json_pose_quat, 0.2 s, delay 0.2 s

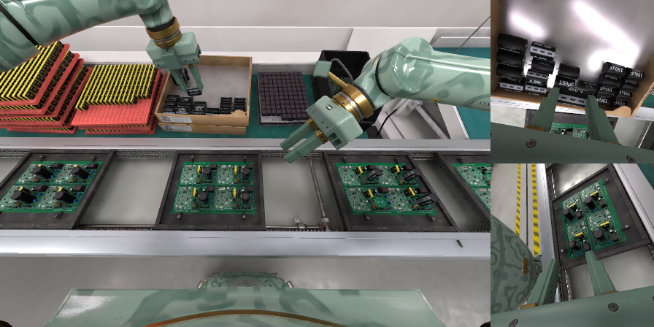R 426 -93 215, -24 70 -67, 94 -1 -34, 38. L 659 156 217, 9 -15 -98, -2 -99 15, 37. Base. Head 0 57. Camera 212 1 496, 54 0 -84, 0 -100 0
{"right": {"position": [0.426, -0.093, 0.215], "rotation": [0.377, -0.693, -0.595, -0.152], "gripper": 0.038}, "left": {"position": [0.659, 0.156, 0.217], "rotation": [0.076, 0.996, -0.005, 0.043], "gripper": 0.037}, "base": [0.000, 0.000, 0.000], "head": [0.002, 0.999]}

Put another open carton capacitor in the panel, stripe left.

{"right": {"position": [0.431, -0.079, 0.215], "rotation": [0.377, -0.694, -0.593, -0.155]}, "left": {"position": [0.551, 0.082, 0.213], "rotation": [0.223, 0.973, 0.031, -0.056], "gripper": 0.029}}
